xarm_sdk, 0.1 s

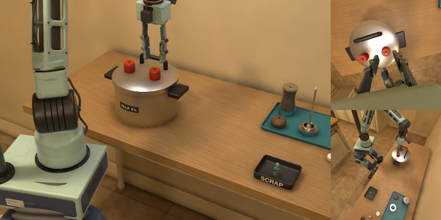R 461 -157 249, 1 0 -100, -32 -95 0, 49. Camera -884 -498 919, 82 19 -54, 22 -98 -1
arm.set_servo_cartesian([460.6, -156.7, 249.4, -179.9, -0.5, -18.7])
arm.set_gripper_position(305)

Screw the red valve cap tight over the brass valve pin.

arm.set_servo_cartesian([460.5, -156.6, 300.0, -178.5, -3.2, -16.9])
